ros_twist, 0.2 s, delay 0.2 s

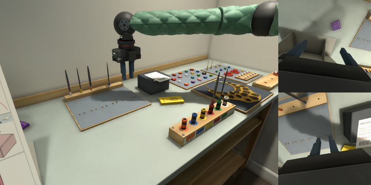R 858 -159 103, -1 0 -100, 0 -100 0, 26. L 818 333 237, 0 0 -100, 0 -100 0, 110. Base. Camera 297 182 349, 73 -52 -45, -58 -81 -1

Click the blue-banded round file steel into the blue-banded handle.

right_twist: {linear: {x: 0.148, y: 0.069, z: -0.018}, angular: {x: 0.00, y: 0.00, z: 0.00}}
right_gripper: {position: 0.026}
left_twist: {linear: {x: 0.000, y: 0.000, z: 0.000}, angular: {x: 0.00, y: 0.00, z: 0.00}}
left_gripper: {position: 0.110}
cmd_vel: {linear: {x: 0.000, y: 0.000}, angular: {z: 0.00}}
